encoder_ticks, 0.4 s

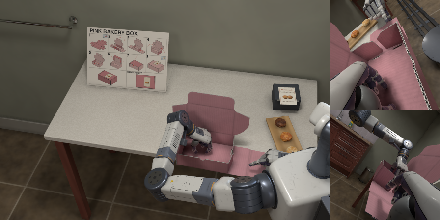R joints 48 50 -93 129 -14 -18 68, 355 23 23, 19 55 -82, 37 73 58, 59, tips 15 -4 125, 15 97 126, 6 43 74, -10 40 66, -21 39 60. L joints 53 48 -55 85 100 -83 -76, 521 232 17, 2 2 -100, 22 97 3, 20, tips 15 -21 124, 15 -69 124, 6 -43 74, -10 -40 66, -21 -39 59. Torso joints 642. Camera -641 586 1540, 69 -12 -72, -22 -97 -5
2599,2621,985,3513,1889,1844,2825,59,15,-4,125,15,97,126,6,43,74,-10,40,66,-21,39,60,2648,2591,1421,3011,3183,1107,1187,20,15,-21,124,15,-69,124,6,-43,74,-10,-40,66,-21,-39,59,642

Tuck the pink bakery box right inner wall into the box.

2613,2592,981,3496,1905,1833,2822,59,14,-3,125,15,97,126,6,43,75,-10,40,66,-21,39,60,2645,2586,1413,3001,3171,1109,1181,24,15,-21,124,14,-77,126,6,-44,74,-10,-40,66,-22,-39,59,641
